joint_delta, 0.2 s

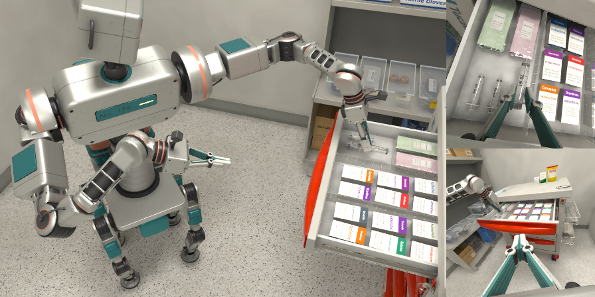R joints 84 9 -52 110 -144 73 -3, 568 177 1071, 32 88 -35, 94 -34 0, 0. L joints -26 97 52 89 -128 96 22, 594 708 939, 35 22 -91, 71 -70 11, 21. Torso joints 166. Camera 1398 -203 1993, -66 30 -69, 44 90 -3

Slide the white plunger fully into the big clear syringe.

L476485482516507444534492
